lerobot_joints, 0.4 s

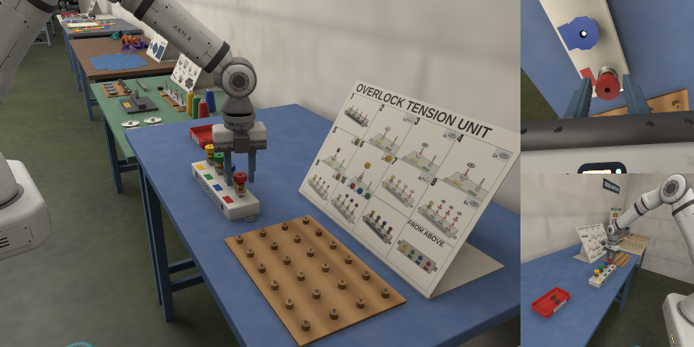R joints 32 35 97 0 49 -95, 535 -295 83, -1 0 -100, 89 -45 -1, 38. Torso joints 530. Camera 79 -982 497, 54 72 -44, 80 -60 -1
{"j1.pos": 31.8, "j2.pos": 35.1, "j3.pos": 96.8, "j4.pos": -0.2, "j5.pos": 48.8, "j6.pos": -94.9, "grip.pos": 35, "t1.pos": 530.0}

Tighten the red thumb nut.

{"j1.pos": 31.7, "j2.pos": 35.2, "j3.pos": 96.6, "j4.pos": -0.3, "j5.pos": 48.9, "j6.pos": -96.0, "grip.pos": 15, "t1.pos": 530.0}
